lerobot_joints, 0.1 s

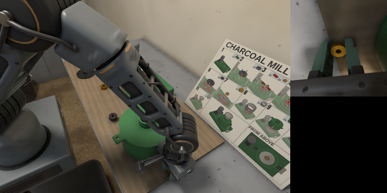R joints 37 38 105 0 37 -38, 424 -273 25, 0 0 -100, -2 100 0, 23. Torso joints 474. Base. Camera 243 -420 521, 37 64 -67, 87 -50 1
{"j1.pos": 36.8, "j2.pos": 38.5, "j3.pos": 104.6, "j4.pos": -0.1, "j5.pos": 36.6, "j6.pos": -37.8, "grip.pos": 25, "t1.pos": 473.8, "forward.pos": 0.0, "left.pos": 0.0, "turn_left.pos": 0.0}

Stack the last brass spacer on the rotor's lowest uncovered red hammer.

{"j1.pos": 36.8, "j2.pos": 37.8, "j3.pos": 104.7, "j4.pos": -0.1, "j5.pos": 37.2, "j6.pos": -37.8, "grip.pos": 0, "t1.pos": 473.8, "forward.pos": 0.1, "left.pos": 0.0, "turn_left.pos": 0.0}
